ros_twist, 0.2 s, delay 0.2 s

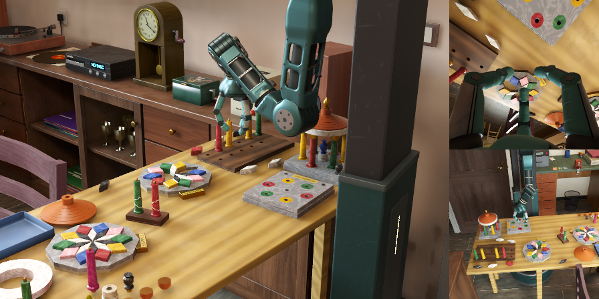R 328 -107 1023, 1 0 -100, 2 100 0, 40, tips 0 -28 152, 24 14 152, -25 14 152. Base. Camera -544 1320 1615, 50 -78 -37, -84 -54 0

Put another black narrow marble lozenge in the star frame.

twist: {linear: {x: -0.198, y: -0.129, z: 0.001}, angular: {x: 0.00, y: 0.01, z: -0.62}}
gripper: {position: 0.040}
thumb: {thumb_x: 0.000, thumb_y: 0.000, thumb_z: 0.000}
index: {index_x: 0.000, index_y: 0.000, index_z: 0.000}
middle: {middle_x: 0.000, middle_y: 0.000, middle_z: 0.000}
cmd_vel: {linear: {x: 0.000, y: 0.000}, angular: {z: 0.00}}
